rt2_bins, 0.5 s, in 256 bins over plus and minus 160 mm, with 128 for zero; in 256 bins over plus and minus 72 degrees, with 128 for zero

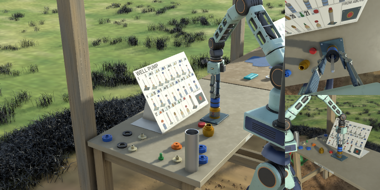R 544 -74 955, 0 0 -100, 43 -90 0, 50. Base. Camera -872 1195 1656, 81 -46 -35, -51 -86 -4

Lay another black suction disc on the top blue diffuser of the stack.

0 128 128 122 128 128 128 135 128 128 128
